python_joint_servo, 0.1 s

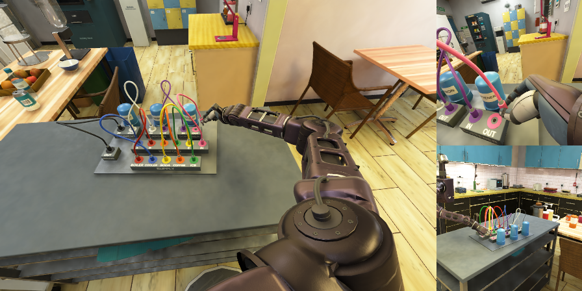R joints 49 60 -64 77 56 -18 83, 624 -334 91, 46 60 -65, 79 -61 0, 2, tips 14 28 104, 13 48 105, 5 38 53, -9 36 47, -19 35 43. Torso joints 726. Base. Head -36 49. Camera 114 -49 584, 54 -38 -75, -58 -81 0
arm.servo_j([0.856, 1.055, -1.113, 1.341, 0.970, -0.320, 1.452])
arm.gripper.move(0.002)
arm.move_thumb(0.014, 0.028, 0.104)
arm.move_index(0.013, 0.048, 0.105)
arm.move_middle(0.005, 0.038, 0.053)
arm.move_ring(-0.009, 0.036, 0.047)
arm.move_little(-0.019, 0.035, 0.043)
torso.move(0.726)
base.move(0.000, 0.000, 0.000)
head.move(-0.621, 0.851)

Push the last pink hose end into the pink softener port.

arm.servo_j([0.919, 1.014, -1.283, 1.252, 1.074, -0.074, 1.479])
arm.gripper.move(0.000)
arm.move_thumb(0.015, 0.041, 0.100)
arm.move_index(0.015, 0.036, 0.100)
arm.move_ring(-0.009, 0.036, 0.046)
arm.move_little(-0.018, 0.035, 0.043)
